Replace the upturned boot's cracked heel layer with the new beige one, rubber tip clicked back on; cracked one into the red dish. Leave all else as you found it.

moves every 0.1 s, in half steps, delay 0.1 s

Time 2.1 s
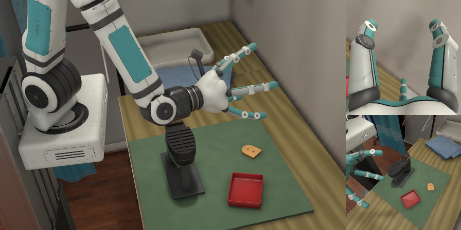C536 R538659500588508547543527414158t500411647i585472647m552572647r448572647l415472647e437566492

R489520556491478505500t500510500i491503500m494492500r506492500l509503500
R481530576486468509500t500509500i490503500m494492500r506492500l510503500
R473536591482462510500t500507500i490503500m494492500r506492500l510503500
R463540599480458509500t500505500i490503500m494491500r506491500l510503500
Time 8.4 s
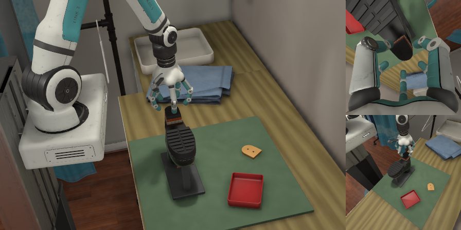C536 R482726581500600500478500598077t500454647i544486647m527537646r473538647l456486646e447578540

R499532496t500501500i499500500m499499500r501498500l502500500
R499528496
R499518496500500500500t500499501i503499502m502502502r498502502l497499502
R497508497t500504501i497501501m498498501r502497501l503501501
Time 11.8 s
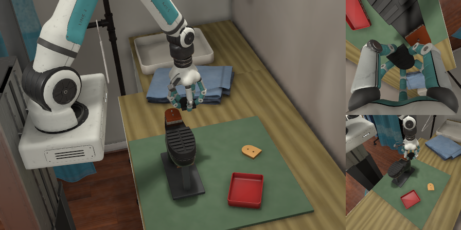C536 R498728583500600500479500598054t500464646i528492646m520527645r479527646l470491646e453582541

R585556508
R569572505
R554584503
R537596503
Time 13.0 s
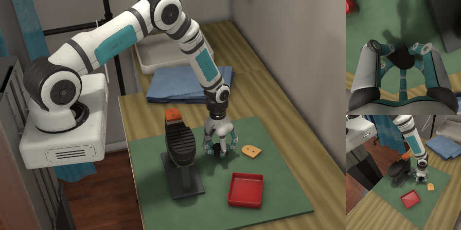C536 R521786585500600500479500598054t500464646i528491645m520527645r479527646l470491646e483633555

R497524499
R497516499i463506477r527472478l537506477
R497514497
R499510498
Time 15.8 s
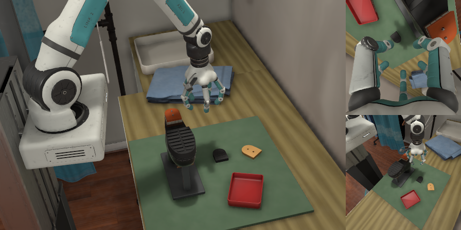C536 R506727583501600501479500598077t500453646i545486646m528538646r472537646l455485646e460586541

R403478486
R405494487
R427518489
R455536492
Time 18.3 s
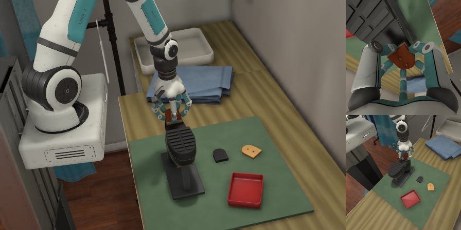C536 R482736580500600500480500598062t500464647i532490646m523532647r476534647l466489647e451583544

R499496498i499501500m500499500
R499488498t500506498i494502498m496494498r505494498l508502498
R497478499t500511496i488504494m492488495r509488495l515504494
R497462499t500514495i482506491m489484493r512484493l519506492
R500452500i483505492
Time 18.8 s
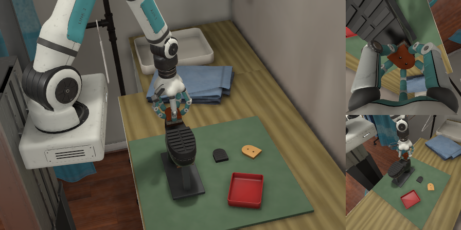C536 R482733580500600500480500598059t500465646i530491646m522530646r477532646l467490646e449580542

R512454511l517504494
R526464527
R542482549
R555498564
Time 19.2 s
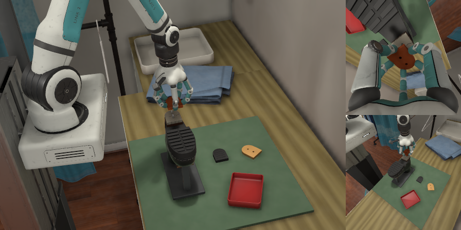C536 R485725583500600500480500598058t500465646i529491646m522530646r477531646l468490646e447578540

R564512572
R564524572
R561536568
R555548564
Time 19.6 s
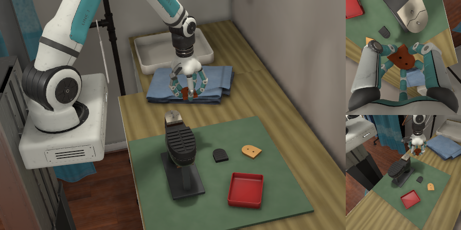C536 R498727599500600500480500598058t500465646i529491646m522530646r477531646l468490646e455587548

R548564556
R539578546
R528588533
R520594523
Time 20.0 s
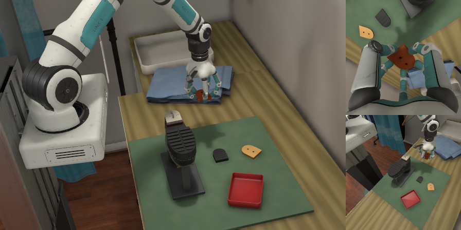C536 R510742612499600499480500598058t500465646i529491646m522530646r477531646l468490646e464605559

R511598513
R504602505
R500602500
R499598498i484503493m489486494r511487494l517503493
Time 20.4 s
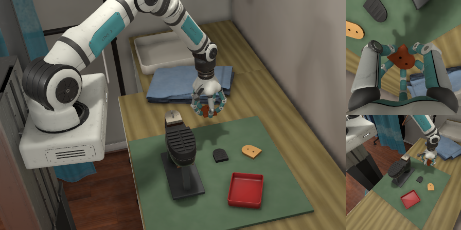C536 R513764616499600500480500598058t500465646i529491646m522530646r477531646l468490646e470624566

R499586498
R497570497
R497550497
R497532499
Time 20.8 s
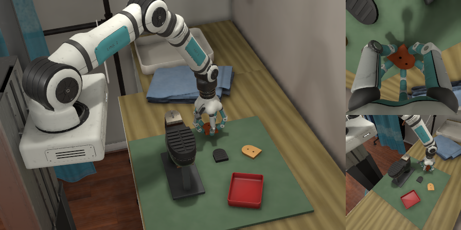C536 R513784616500600500480500598058t500465646i529491646m522530646r477531646l468490646e472640568

R499520498
R499514498
R497506497
R497500497
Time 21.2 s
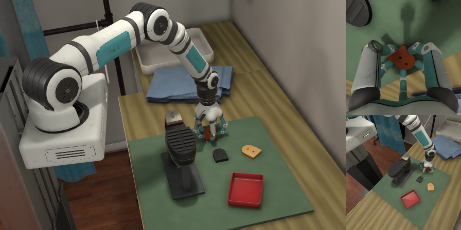C536 R513790616500600500480500598058t500465646i529491646m522530646r477531646l468490646e473646569

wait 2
Rt500507498i492502497m494493497r506493498l509501497
R497498497t500501500i499500500m500499500r500499500l501500500
Rt500499500i501500500m500501500r500501500l499500500
R497496499r500501500
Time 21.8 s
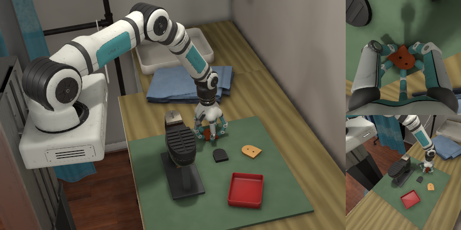C536 R513790616500600500480500598061t500464646i531490646m523531646r476533646l466490646e473646569

Rt500499500m500501500l499500500
R499494498t500499500i501500500r499501500
R499486496t500495500i505498500m503504500r497504500l495498500
R499474496t500491500i513495500m505507500r494508500l491496500
R499458498i511496500m504506500r496506500
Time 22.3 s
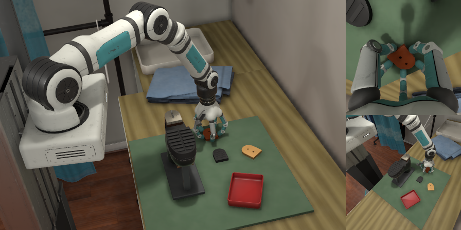C536 R513789616500600500480500598065t500462646i533490646m524533646r475534646l465489646e473645569

R499450498m502503500r498503500
R497456499m500500501r500499500
R497470499m500499500r501498500
R497486499r502498500
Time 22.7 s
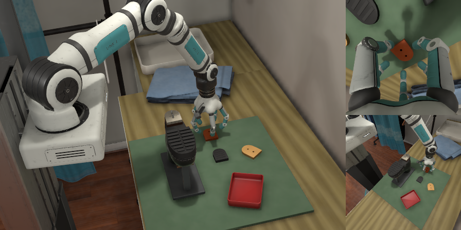C536 R513780616500600500480500598078t500454647i543486646m527538646r471539646l457486646e472636568

hold
R499498496
hold
hold
hold
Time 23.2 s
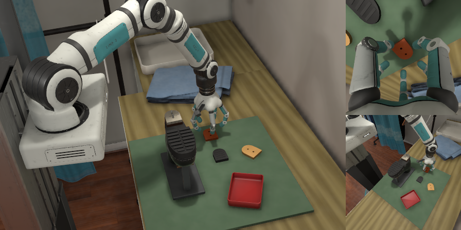C536 R513778616500600500480500598076t500454647i543486646m527537646r473538646l456486646e472635568

Rt500498501i504499501m501502501r499501501l496499501
Rt500487503i518494503m507511503r493510503l482494503
Rt500472503i543486499m514520503r484521503l457486499
Rt500465500i556482488m521529500r478530500l444482488
Rt500471497i549484481m519526497l451484481
Ri525492487r489516497
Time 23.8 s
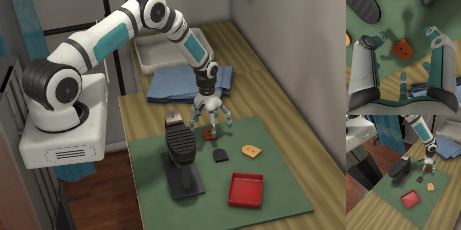C536 R513778616500600500480500598126t500428650i582473647m540556650r458557650l417473647e472635568

Rt500492498i512496491
Rt500496499i506498494l495498495
Rt500498500r499501499
Ri503499497l498499498
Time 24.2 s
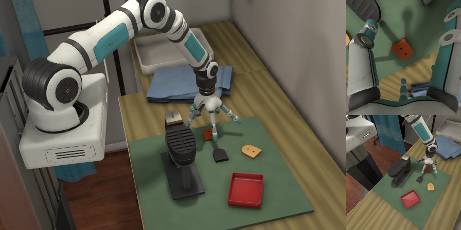C536 R513778616500600500480500598158t500410647i610464632m552572647r447573647l389464631e472635568

R497492499t500508500m498497500r502497499
R497482499t500511500m496494500r504494500
R497466499t500511500m494492500r505492500
R499448498t500509500m494492500r506492500
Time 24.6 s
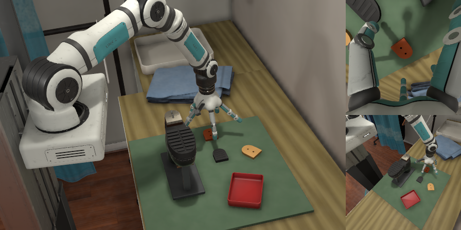C536 R513777616500600500480500598154t500417647i613463629m550569647r450570647l388463630e472634568

R499430498t500507500m494491500r506492500
R499418498t500505500m494491500r506492500
R497414497t500505500m494491500r506491500
R496412495t500505500m493491500r507491500
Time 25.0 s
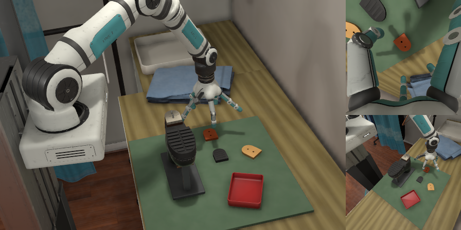C536 R513763616500600500480500598130t500427647i613463629m543558647r457559647l387463629e469622565

R494412494t500506500m493491500r507491500
R489414487t500507500m493491500r507491500
R482418478t500508500m493491500r507491500
R475422470t500508500m493491500r507490500
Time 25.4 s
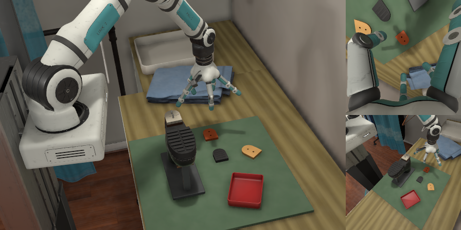C536 R512744615500600500480500598107t500434647i613463629m534548647r465549647l387463629e465607560

R466430461t500508500m497496500r503496500
R456442451t500508500m498496500r503496500
R452454444t500509500m499498500
R449466441t500505500
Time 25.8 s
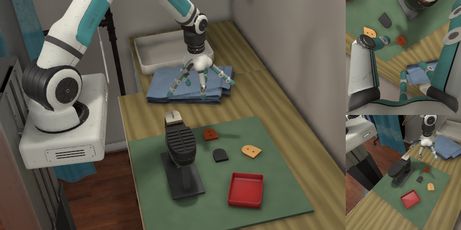C536 R504727605500600501480499598087t500445647i613463629m529540647r471541647l387463629e456589550

R445478436t500505500
R443488435t500503499i499500501m498497499r502497499
R443494435t500507499i498501502m496494499r504494499l502501502
R441498435t500501500i501500500m499500500r500499500l500500499
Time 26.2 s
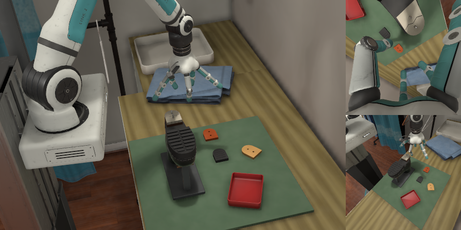C536 R493724593500600501480499598080t500451647i613463629m528538647r472539647l387463629e451582544

R449512443m501502500r499501500
R463532458t500498500i501500499l498500499
R479538475r499502500
R492530490
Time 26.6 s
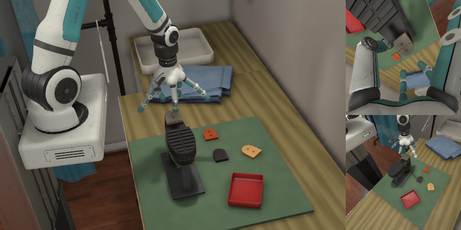C536 R482727581500600501480500598078t500452647i613463629m527538646r473538646l388463629e447578540

R497516497
R499506496
R499500496
hold
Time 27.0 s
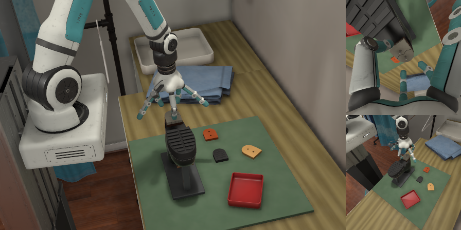C536 R482732580500600500480500598079t500452646i613464629m528539646r472538646l387464629e449580542

hold
hold
R499506498500498500500
R499514496t500504500i499500501m498497500r502497500l501500501
R499522496t500501500i500499500m500499500r500499500l500499500
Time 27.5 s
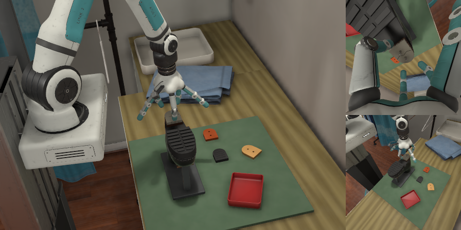C536 R482733580500600500479500598079t500452646i613464629m528539646r472538646l387464629e449580542

R499526496500498500500t500502500i500500501m499498500r501498500l501500500
R499522498t500507498i497501503m496495499r504494499l504501503
R499514498t500503500i499500500m498498500r501498500l499500500
R497506497t500504500m498497500r503497500
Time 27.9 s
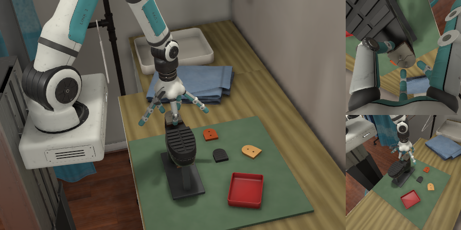C536 R482738580500600500478500598068t500459646i610464632m525534646r475534646l389464631e452584546

R497502497t500503501i503499497m498497501r502497501
hold
Rt500504500m498496500r500501500
Rt500505500m500499500
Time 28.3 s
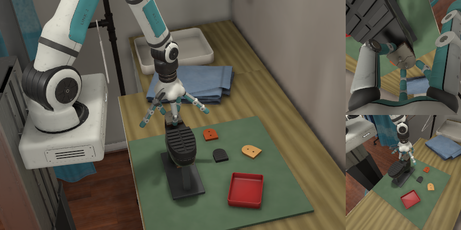C536 R482739580500600500478500598063t500462646i610464632m523532647r476533647l387463629e453584546

Rt500501500m499499500r501499500
Rt500504498i502500498m496496498r504494498l502501502
Rt500509497i499500501m493491497r507490497l505502504
Rt500512495i496501504m492489496r508488496l506502505
Ri494502505l506502505
R499496498t500512496i494502505r508490497l506502505
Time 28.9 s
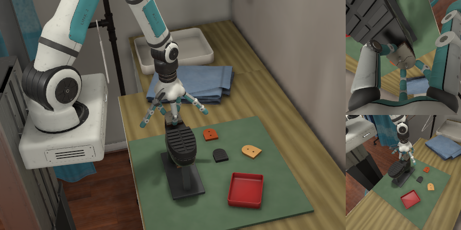C536 R482739580500600500478500598060t500463646i608465634m523531646r476532646l391465632e453584546

R499488498i495502504l506502505
R499478496i496501503l506502504
R497464497l506502504
R499452496l507502504
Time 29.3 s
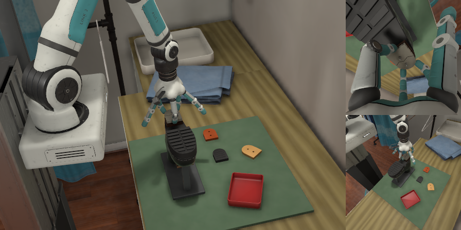C536 R482736580500600500478500598060t500464646i601467639m523531646r477532647l399467638e450582544

R504448494l507502504
R511452488500502500500l507502504
R530466475500504500500l506502503
R550480460500506500500
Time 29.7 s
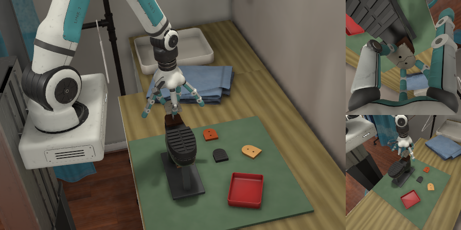C536 R484726578500600500479500598060t500464646i600467640m523531646r477532647l407470643e447577537

R567492448500510500500
R578498443500510500500
R581500439500510500500
R580500437499510498500m492491496r509491496l501500501
